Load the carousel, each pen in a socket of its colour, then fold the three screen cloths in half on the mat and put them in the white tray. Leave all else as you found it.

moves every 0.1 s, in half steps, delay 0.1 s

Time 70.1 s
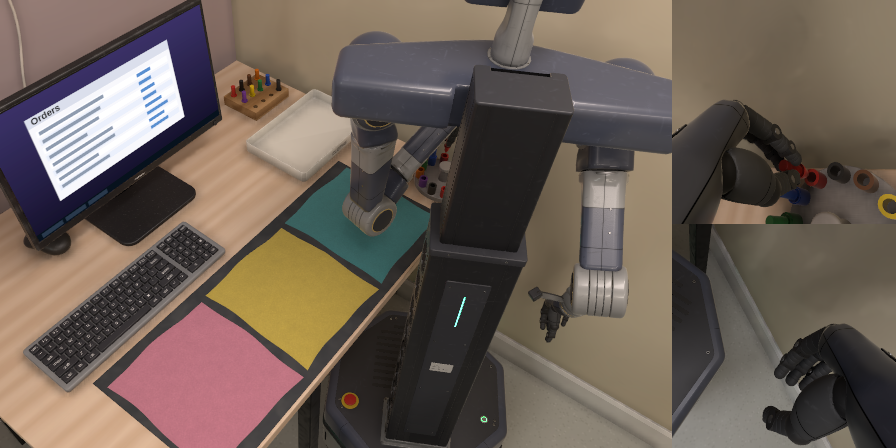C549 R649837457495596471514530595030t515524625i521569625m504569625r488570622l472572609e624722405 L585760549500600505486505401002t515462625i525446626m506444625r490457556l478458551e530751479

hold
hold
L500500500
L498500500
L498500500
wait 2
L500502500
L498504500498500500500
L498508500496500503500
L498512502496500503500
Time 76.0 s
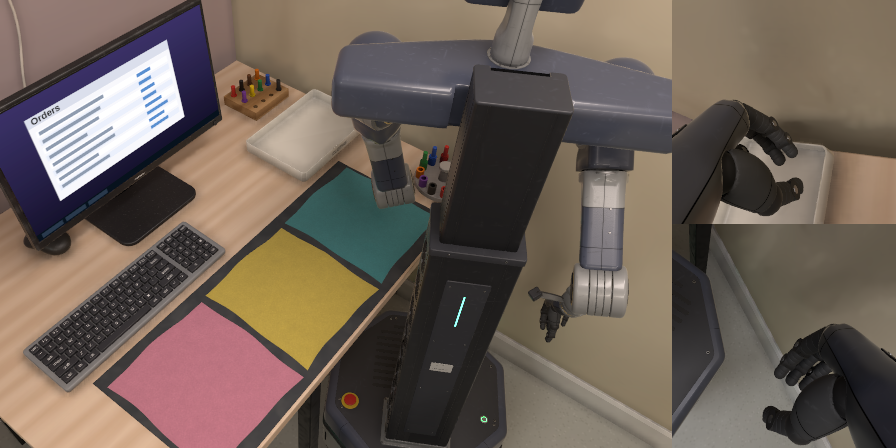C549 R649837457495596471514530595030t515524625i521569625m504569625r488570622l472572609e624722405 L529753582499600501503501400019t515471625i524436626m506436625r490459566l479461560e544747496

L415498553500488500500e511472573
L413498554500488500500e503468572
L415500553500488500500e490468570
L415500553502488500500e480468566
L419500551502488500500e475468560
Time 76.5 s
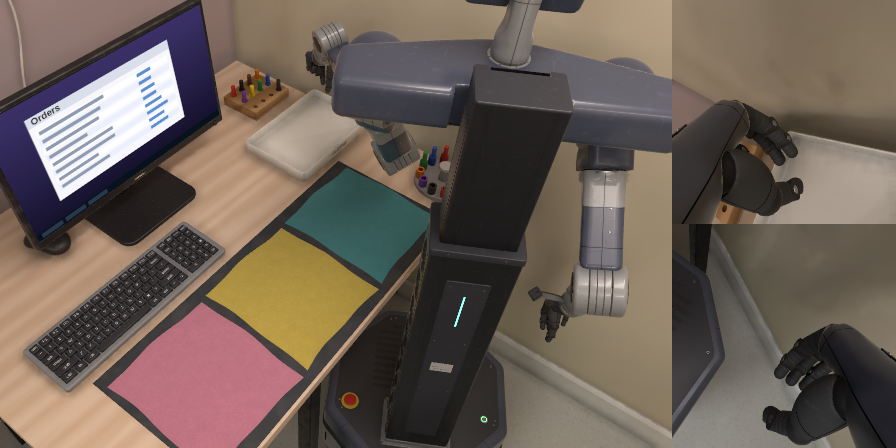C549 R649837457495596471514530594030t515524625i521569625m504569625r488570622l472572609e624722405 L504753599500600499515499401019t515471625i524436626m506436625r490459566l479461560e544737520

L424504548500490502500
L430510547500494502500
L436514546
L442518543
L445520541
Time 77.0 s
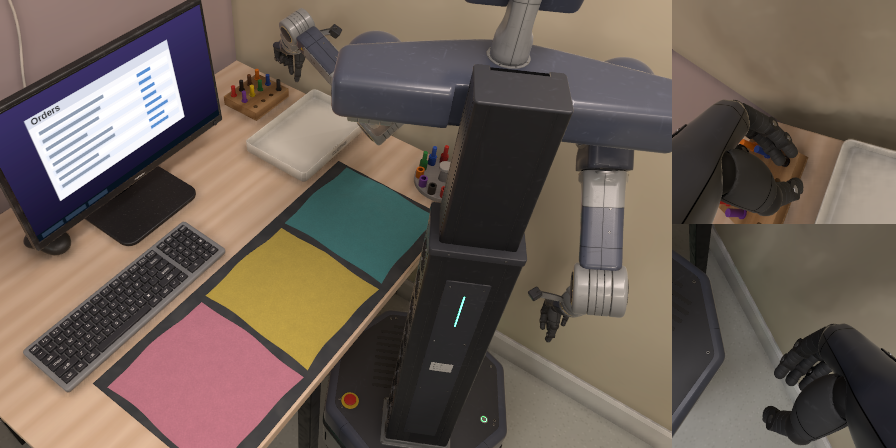C549 R648837457495596471514530594030t515524625i521569625m504569625r488570622l472572609e624722405 L485755611501600499521499402019t515471625i524436626m506436625r490459566l479461560e536730532

L455522535
L469524525
L484526513
L497528505
L502530500
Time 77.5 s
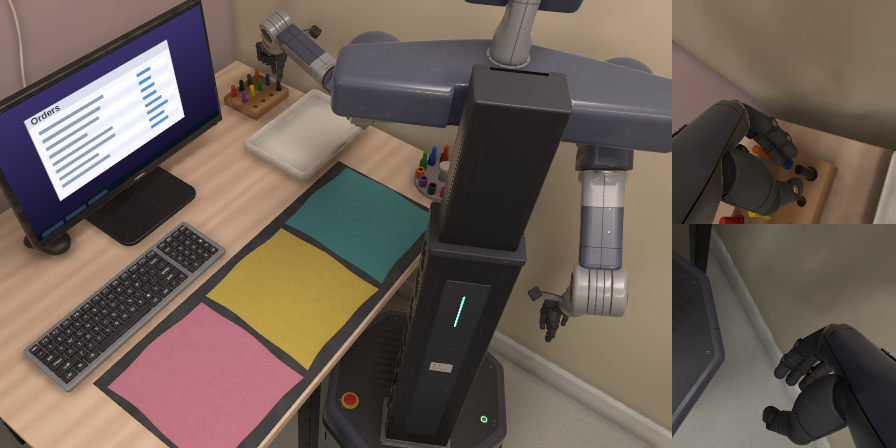C549 R648837457495596471514530594030t515524625i521569625m504569625r488570622l472572609e624722405 L474762619500600499521499402019t515471625i524436626m506436625r490459566l479461560e527725537

L502528498
L500522498
L502516498
L502508498
hold
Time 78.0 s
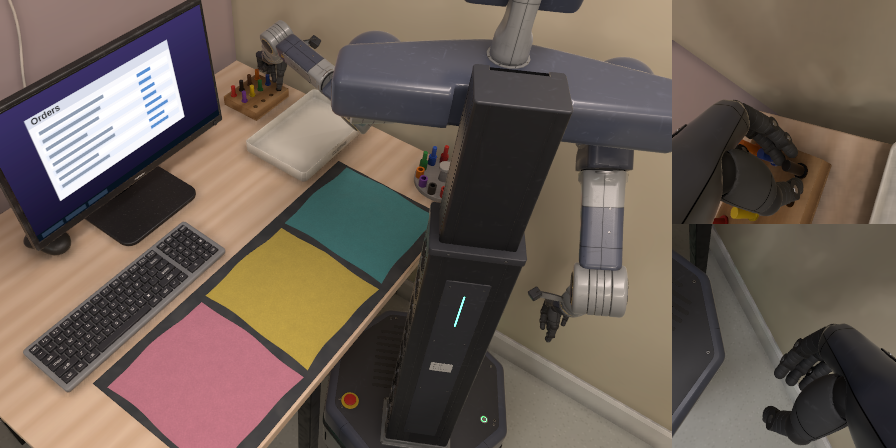C549 R648837457495596471514530594030t515524625i521569625m504569625r488570622l472572609e624722405 L474769620500600500521500402019t515471625i524436626m506436625r490459566l479461560e527727536

hold
Lt500494500i500506500m500504500
Lt500493500i500507500m500505500
Li500507499m500505500
Lt500494499i500508499m500505500
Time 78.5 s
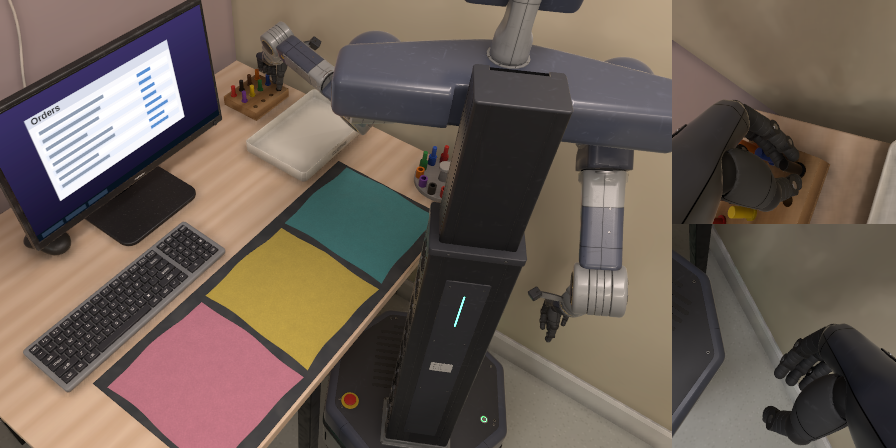C549 R648837457495596471514530594030t515524625i521569625m504569625r488570622l472572609e624722405 L474769619500600500521500402008t515465625i524443626m506441625r490459566l479461560e527727535

Lt500494500m500505500
Lt500499500i500501500m500505500
Lt501497499i499502499m500501499
Lt501492497i499504498m500502498r500500499l500500499
Lt501489496i499505498m500503498r500500497l501500497
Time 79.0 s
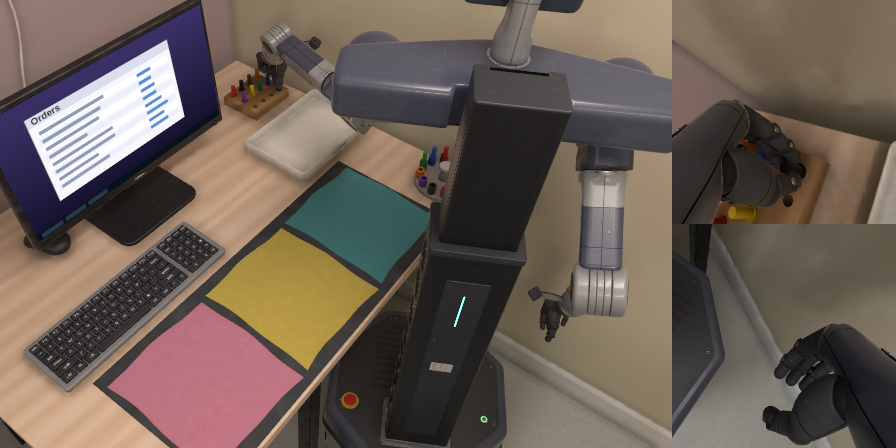C549 R648837457495596471514530594030t515524625i521569625m504569625r488570622l472572609e624722405 L474769619500600500521500402005t515465625i524445626m506444626r490459566l479461560e527727535

hold
Li498505498m499505498r500500497
Lr500500497l501500497
hold
Lm500504498r500500497
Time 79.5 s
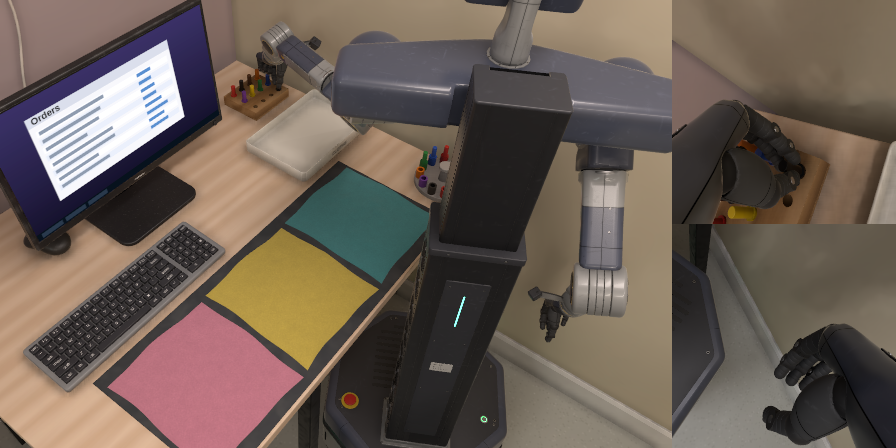C549 R648837457495596471514530594030t515524625i521569625m504569625r488570622l472572609e624722405 L474769620500600500521500402003t514463624i524445625m506444625r490460561l480461555e527727535

Lr500500497l500500498
hold
hold
Lr499499499l500499499
L502498498
hold
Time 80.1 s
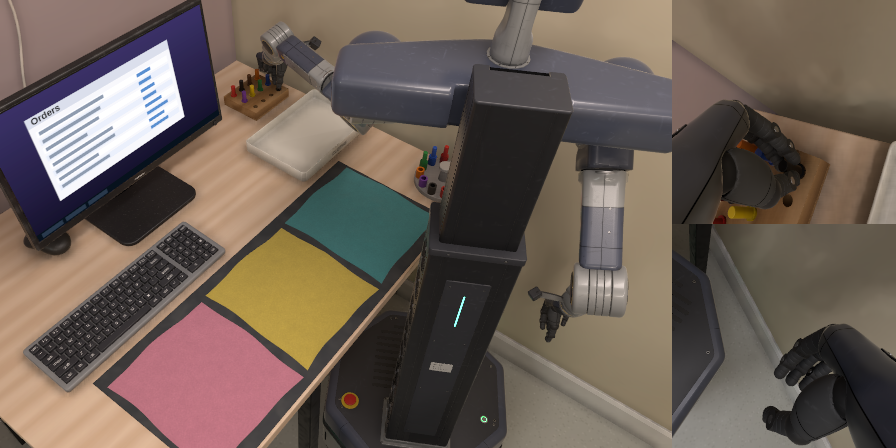C549 R648837457495596471514530594030t515524625i521569625m504569625r488570622l472572609e624722405 L474769620500600500521500402003t514463624i524445625m506444625r490459558l479460553e527727535

Li499505499r500499499l500499499
hold
hold
L500494498r500499499l500499500
L500488498
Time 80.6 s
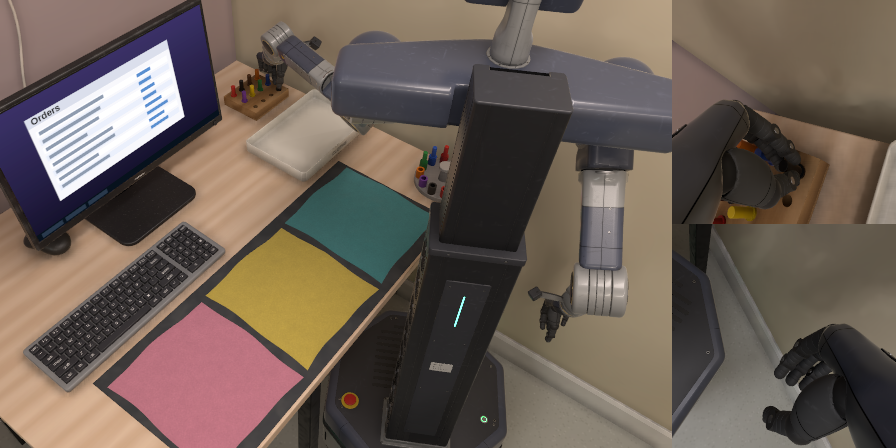C549 R648837457495596471514530594030t515524625i521569625m504569625r488570622l472572609e624722405 L474769619500600500521500402003t514463624i524445626m506444625r490458557l478459552e527727535

L500480498
L500472498
L500464498e508488511
L502456498
L505448495
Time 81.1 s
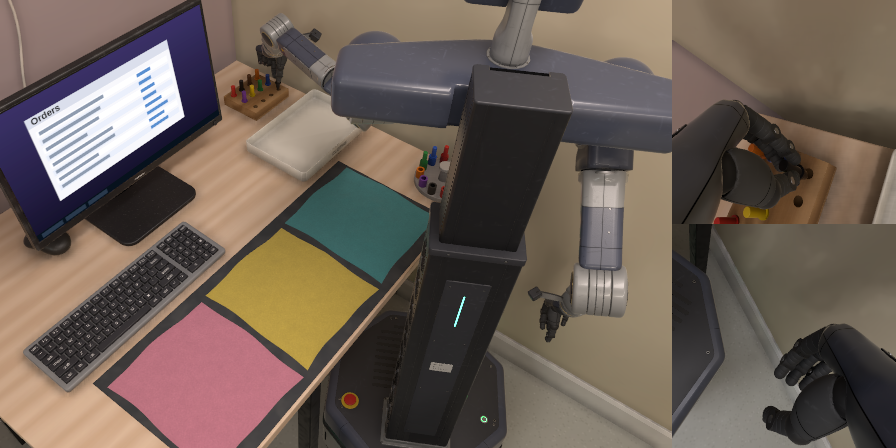C549 R648837457495596471514530594030t515524625i521569625m504569625r488570622l472572609e624722405 L474761619500600500521500402003t514463624i524445626m506444625r490458556l478458552e528725538

L509446491
L525454480
L542464469
L556476457
L567482447t501490497i499506498m500505498l500500499
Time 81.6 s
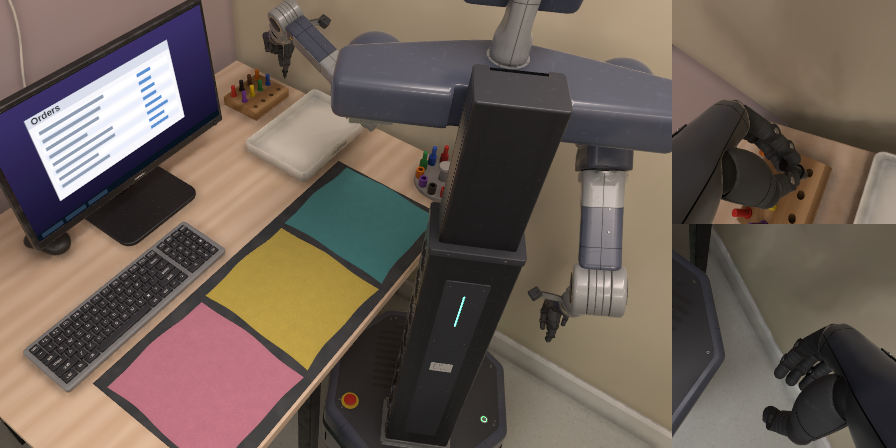C549 R648837457495596471514530594030t515524625i521569625m504569625r488570622l472572609e624722405 L483750613500600500521500402003t514463624i524445626m506444625r490458556l478458552e535727535

L573488445500502500500t501489497i499507498r500499499
L575492446500506498500t501488496i499507497e543530453
L579496448500512498500m499506497
L585498447500518500500
L587502448500520500500i498505498
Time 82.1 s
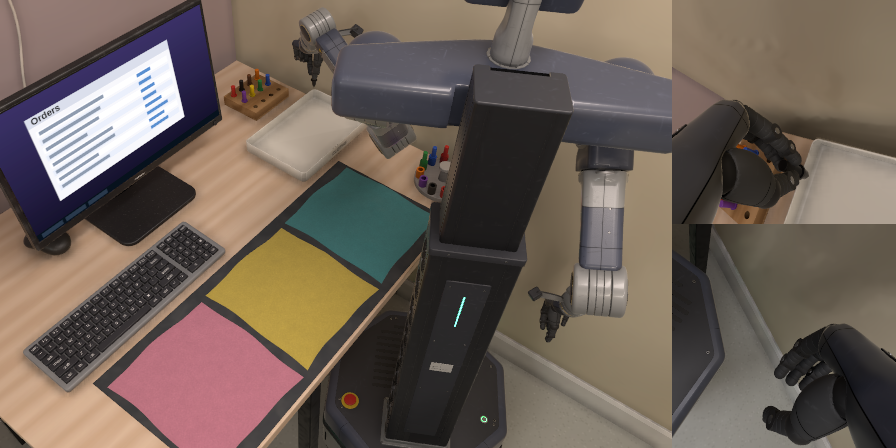C549 R648837457495596471514530594030t515524625i521569625m504569625r488570622l472572609e624722405 L504748599499600501513501401002t514462624i524447625m506444625r490457556l478458551e545737520

L587502448500520498500
L589502448500522498500
L589502448500522500500
L589502448500522500500e503522437
L587502448500522498500
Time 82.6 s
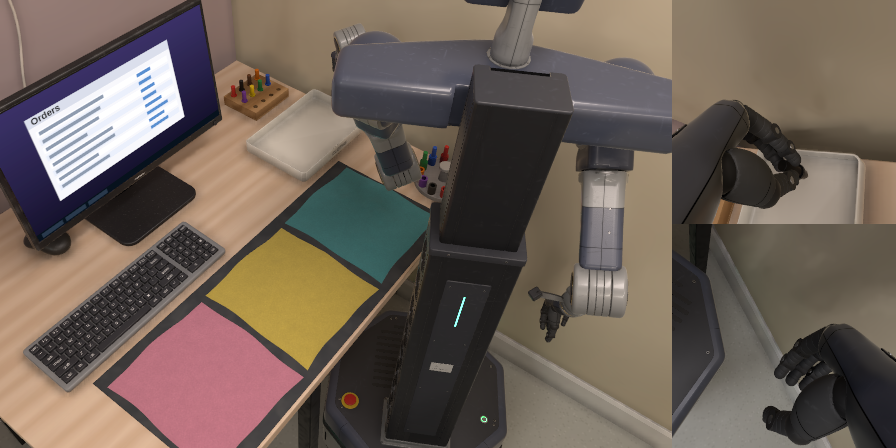C549 R649837457495596471514530594030t515524625i521569625m504569625r488570622l472572609e624722405 L526748586499600502495502400002t514462624i524447625m505444625r490457556l478458551e547743506

L588502450500522498500
L588502450500522500500
L587502448502522500500
L587502448502522498500
L587502448500520498500
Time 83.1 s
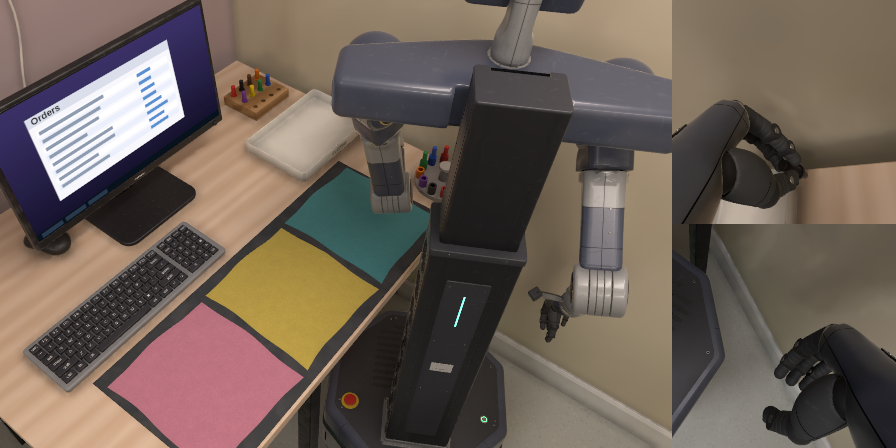C549 R649837457495596471514530595030t515524625i521569625m504569625r488570622l472572609e624722405 L551749572500600504475504403002t514462624i524447625m505444625r490457556l478458551e542749490

L588502450500520498500
L586502451500520500500
L584502451502520500500
L578502452502516500500
L570502455500512498500t502491497
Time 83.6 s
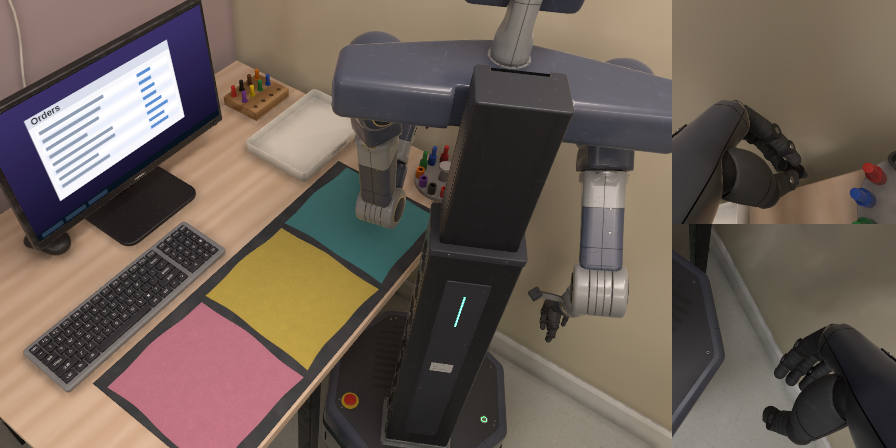C549 R649837457495596471514530595030t515524625i521569625m504569625r488570622l472572609e624722405 L577749558501600505456505410002t514462624i524447625m505444625r490457556l478458551e536750482

L562502456t502490497
L555504459500502500500t502489497
L545508465t502490497
L536512470t502489497
L521518481t502492498i499504499m501504499
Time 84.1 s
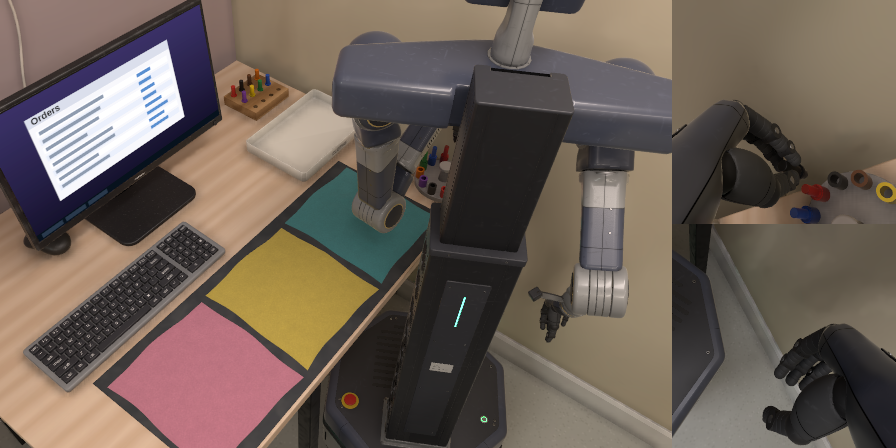C549 R649837457495596471514530595030t515524625i521569625m504569625r488570622l472572609e624722405 L590751548501600505454505411002t514462624i524447625m505444625r490457556l478458551e535750481

L509526491
L502530498m500504498
L500530498m500505497
L500524498
L500514500
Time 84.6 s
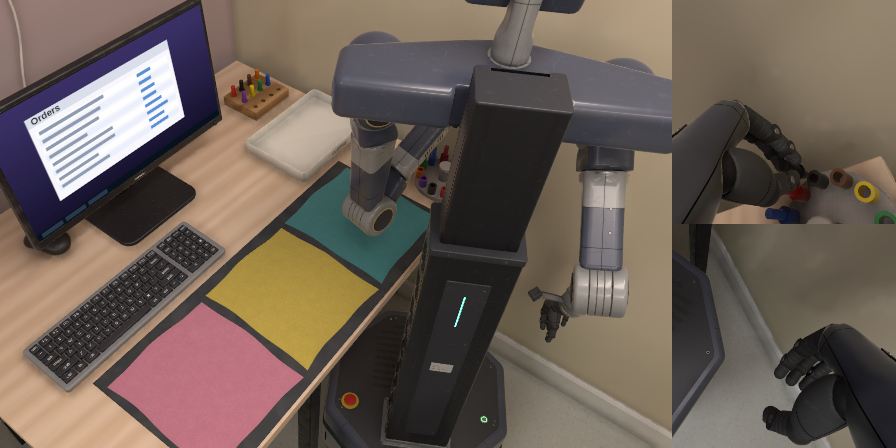C549 R649837457495596471514530595030t515524625i521569625m504569625r488570622l472572609e624722405 L593759546501600505454505412003t515463625i524446626m507443625r490457556l478458551e529751479

L498506500
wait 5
L498500500
hold
hold
L500500500
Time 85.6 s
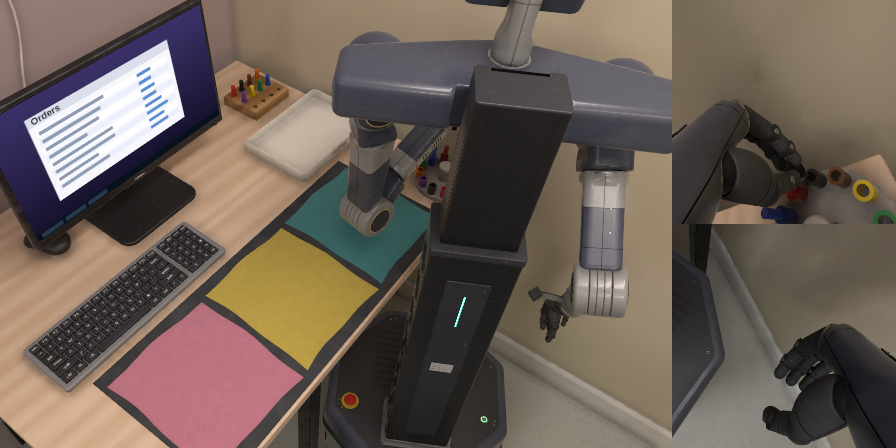C549 R649837457495596471514530595030t515524625i521569625m504569625r488570622l472572609e624722405 L592760546501600505454505412003t515463625i524446626m507443625r490457556l478458551e528751479

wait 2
L498502500
L498504500498500498500
L498508500
L500512500496500499500
L500514500
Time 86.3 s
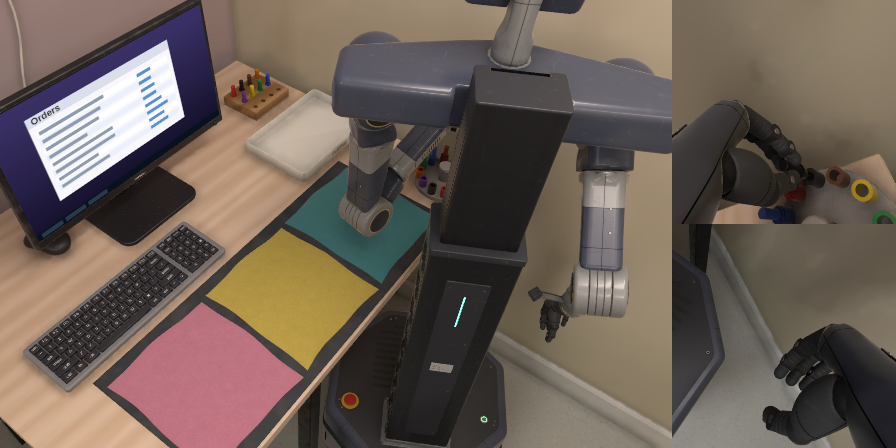C549 R649837457495596471514530595030t515524625i521569625m504569625r488570622l472572609e624722405 L592761546502600504454504412003t515463625i524446626m507443625r490457556l478458551e528751479

L500512502500500500500
L498510500
L498510498
L500512498
L500512500
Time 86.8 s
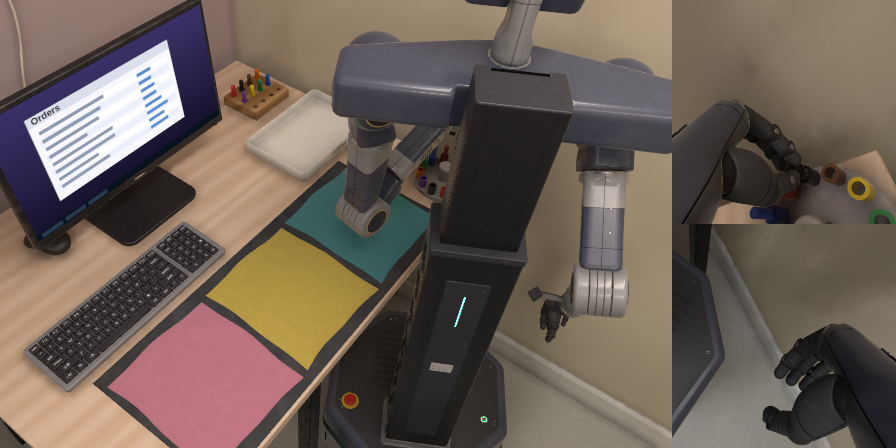C549 R649837457495596471514530595030t515524625i521569625m504569625r488570622l472572609e624722405 L592765546502600503454503411003t515463625i524446626m507443625r490457556l478458551e526751478

L498510500
L498510498
L500508498
L500504500
hold
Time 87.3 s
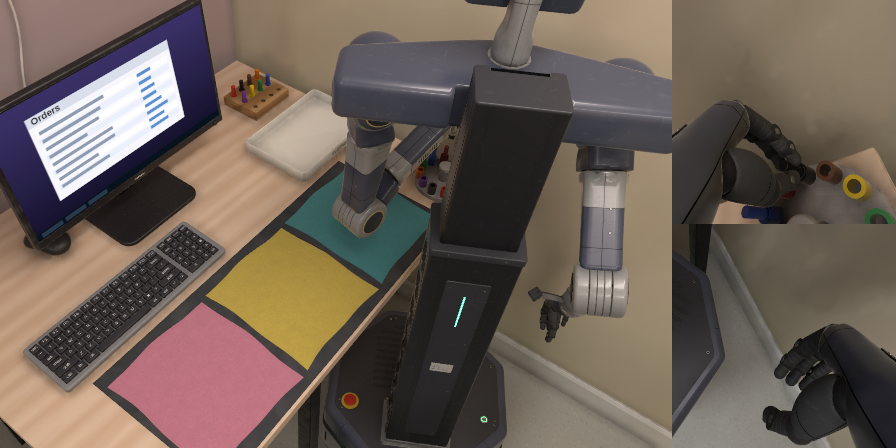C549 R649837457495596471514530595030t515524625i521569625m504569625r488570622l472572609e624722405 L593767546502600503454503411003t515463625i524446626m507443625r490457556l478458551e524751478

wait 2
Lt500496499i499502499m500502499
Lt500499500i500501500m500501500
Lt500502500i500498500m500498500
Lt500503500i500497500m500497500
Lt500504500i500496500m500496500
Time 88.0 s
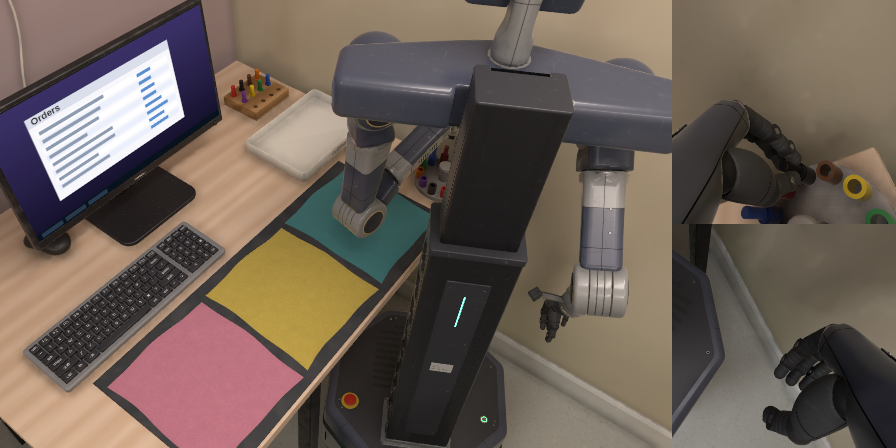C549 R649837457495596471514530595030t515524625i521569625m504569625r488570622l472572609e624722405 L592767546502600503454503411006t514464625i524445626m507442625r490457556l478458551e524751478

Lt500507500i500489500m500492500r500501502l500501501
Lt501505500i500492500m500495500r500503503l501503503
Lm500498500r500501505l501502505
Lr500501504
Li499500500r499499505
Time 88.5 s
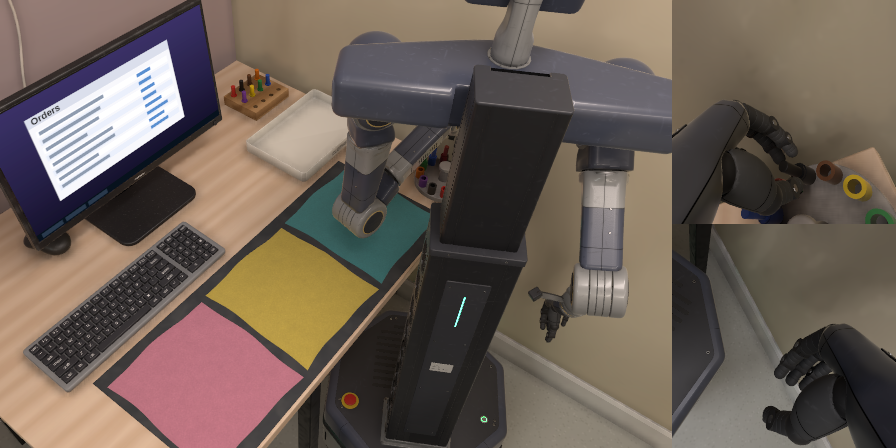C549 R649837457495596471514530595030t515524625i521569625m504569625r488570622l472572609e624722405 L592767546502600503454503411020t515471625i524436626m507435625r490459560l478461554e524751478

Lr500501505l500499503
hold
Lr500501503l500500502
Ll500500501
Ll500500501
L500496500l501500501
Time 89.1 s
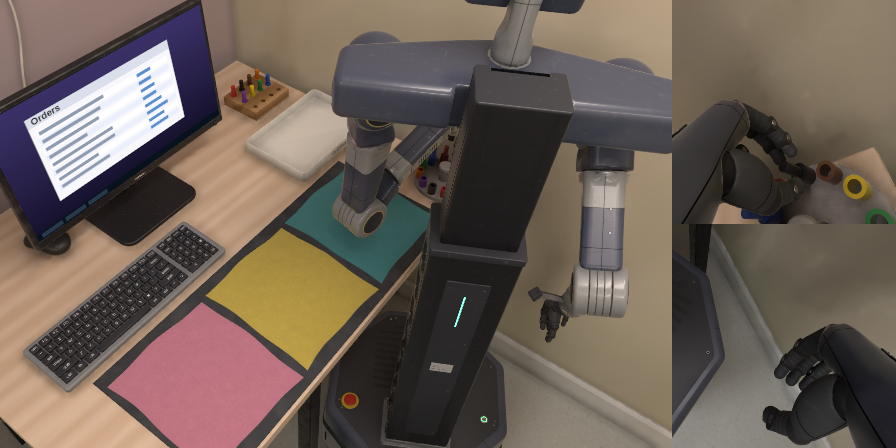C549 R649837457495596471514530595030t515524625i521569625m504569625r488570622l472572609e624722405 L592767546502600503454503411020t515471625i523436626m507436625r490460566l478460558e524751478

L500490500
L498480500
L496468501l500501501
L486464504
L470466513
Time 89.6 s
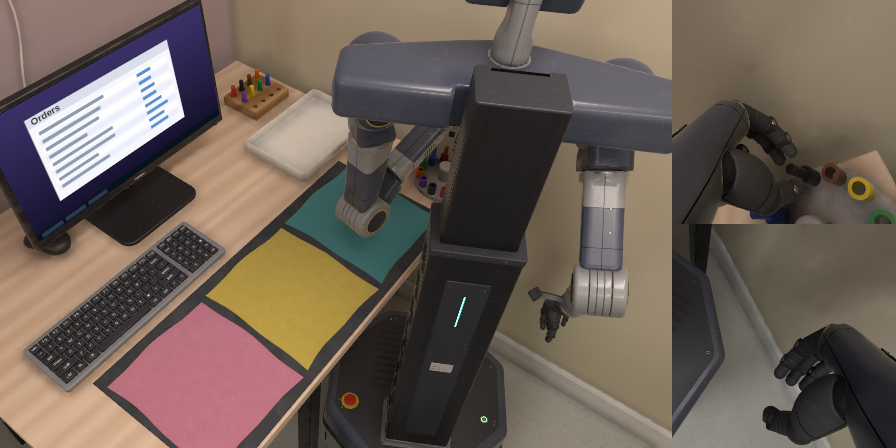C549 R649837457495596471514530595030t515524625i521569625m504569625r488570622l472572609e624722405 L592762547502600503454503412020t515471625i523436626m507436625r490460566l479461559e527751479

L451468522
L434470530
L424476534
L420480534500496500500
L414486533500490500500
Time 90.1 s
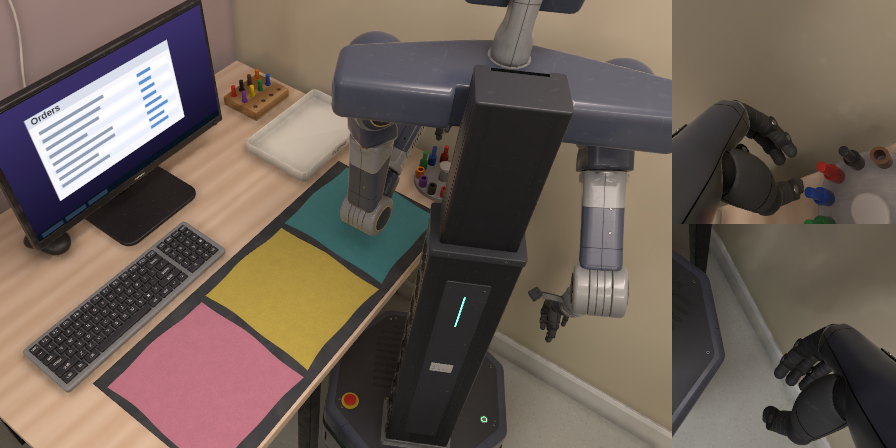C549 R649837457495596471514530595030t515524625i521569625m504569625r488570622l472572609e624722405 L578755553502600503454504411020t515471625i523436626m507436625r490460566l478461560e528751479

L410492534500486500500
L406496532498480500500
L406498532498478502500e519498505
L406500532500478502500e524498511
L406500532500478500500e525498518
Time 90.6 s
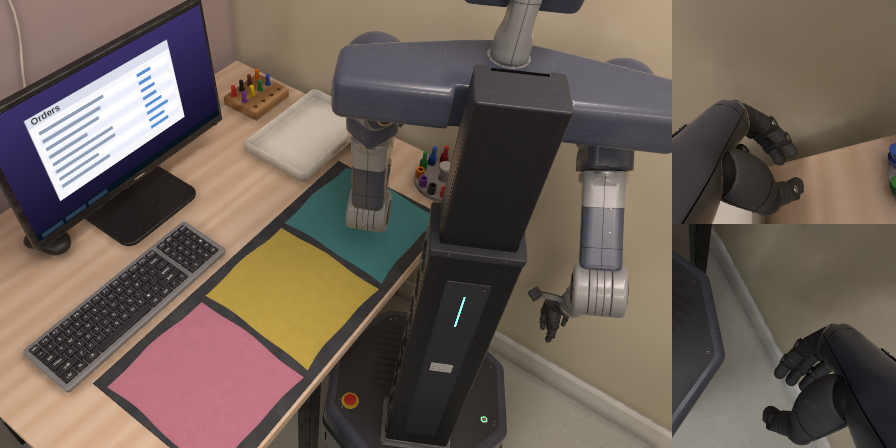C549 R648837457495596471514530595030t515524625i521569625m504569625r488570622l472572609e624722405 L553753562502600502467503405020t515471625i523436626m507436625r490460566l478461560e530751479

L404500533500476500500
L404500533498476502500
L404500533498476502500
L404500533500476502500
L404500533500478502500
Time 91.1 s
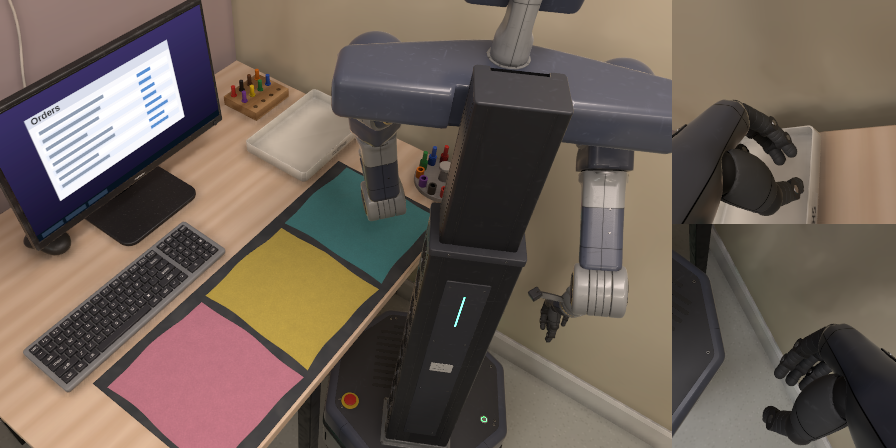C549 R649837457495596471514530595030t515524625i521569625m504569625r488570622l472572609e624722405 L524753572501600501491501400020t515471625i523436626m507436625r490460566l478461560e540749491

L404498533500478500500
L406498532500478500500e515476573
L405500530500476502500e507474572
L404500531498476502500e494474570
L404498533500476502500e482472567
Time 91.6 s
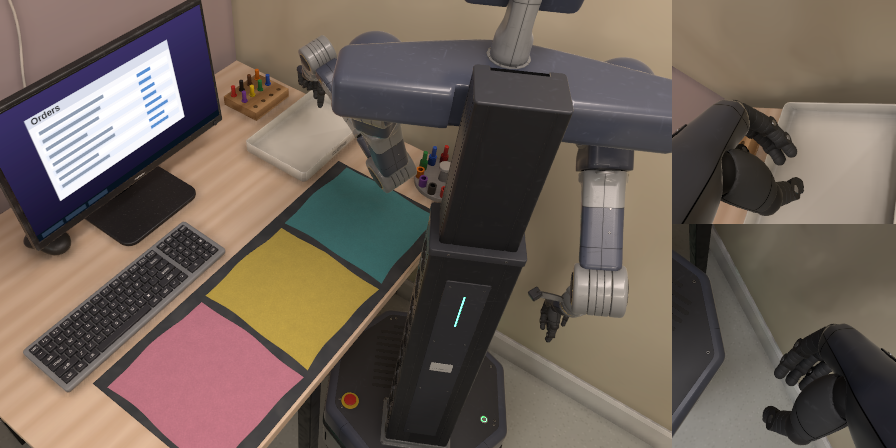C549 R648837457495596471514530595030t515524625i521569625m504569625r488570622l472572609e624722405 L498753581501600501513500401020t515471625i523436626m507436625r490460566l478461560e542742512

L406498532500478502500e477470562
L406498532500478502500e470468559
L410500534500480502500e466468556
L416506535500484502500
L425510538500488502500
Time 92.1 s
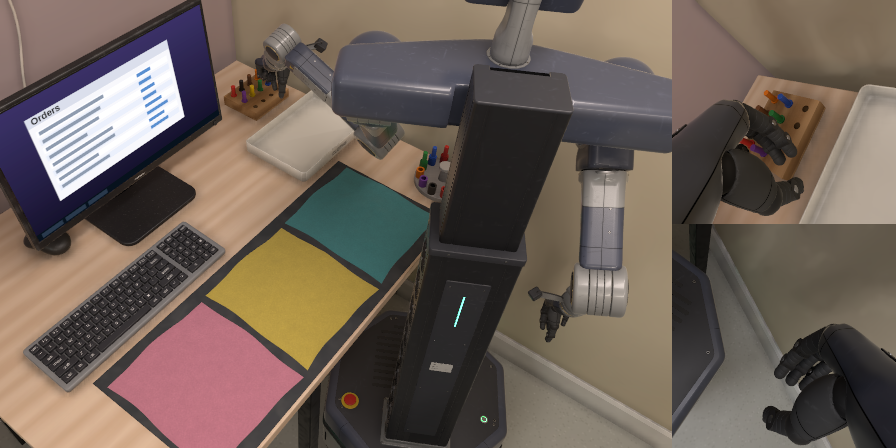C549 R648837457495596471514530595030t515524625i521569625m504569625r488570622l472572609e624722405 L474753590501600500531500405020t515471625i523436626m507436625r490460566l478461560e536735526

L436514542
L442518543
L446520543
L455522535
L469524525
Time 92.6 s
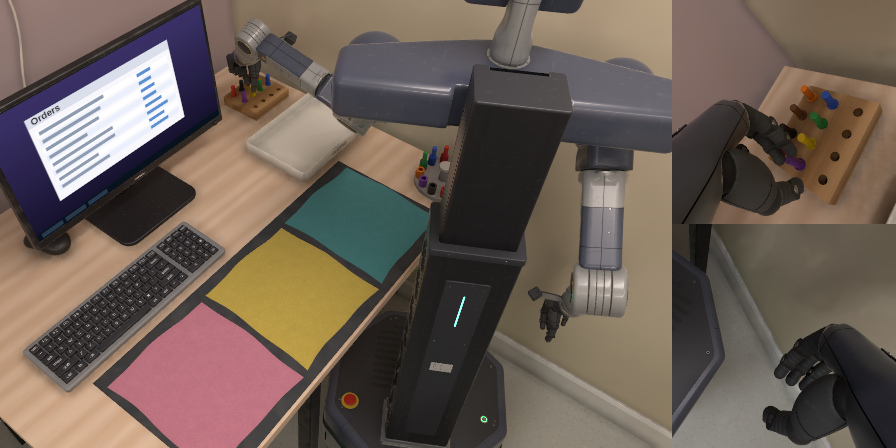C549 R648837457495596471514530594030t515524625i521569625m504569625r488570622l472572609e624722405 L454758602501600499535499407020t515471625i523436626m507436625r490460566l478461560e521726537

L484526515
L495528507
L502528500
L502528498
L502524498
